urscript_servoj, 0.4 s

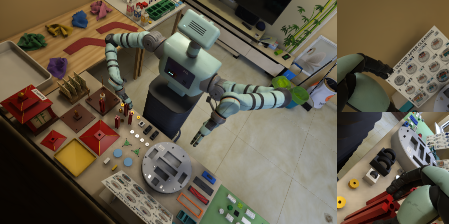R joints 14 64 -42 124 93 -61 -25, 277 -190 143, 0 1 -100, 9 100 1, 44, tips 13 11 104, 20 68 106, 5 68 105. L joints 11 127 19 123 131 -74 68, 365 293 555, 1 0 -100, -100 -1 -1, 81, tips 13 10 103, 18 -89 104, 3 -90 105. Torso joints 355. Base. Camera 827 252 1320, -51 -15 -85, -59 78 22
servoj([0.2389, 1.1174, -0.7338, 2.1653, 1.6256, -1.0640, -0.4374]) # right
rq_move(117) # right
set_thumb([0.013, 0.011, 0.104]) # right
set_index([0.020, 0.068, 0.106]) # right
set_middle([0.005, 0.068, 0.105]) # right
servoj([0.1926, 2.2154, 0.3353, 2.1462, 2.2810, -1.2988, 1.1789]) # left
rq_move(0) # left
set_thumb([0.013, 0.010, 0.103]) # left
set_index([0.018, -0.089, 0.104]) # left
set_middle([0.003, -0.090, 0.105]) # left
set_torso([0.355])
set_base([0.000, 0.000, 0.0000])

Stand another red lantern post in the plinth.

servoj([0.2320, 1.1065, -0.7404, 2.1511, 1.6119, -1.0569, -0.4513]) # right
rq_move(142) # right
set_thumb([0.014, 0.017, 0.104]) # right
set_index([0.018, 0.062, 0.106]) # right
set_middle([0.003, 0.062, 0.105]) # right
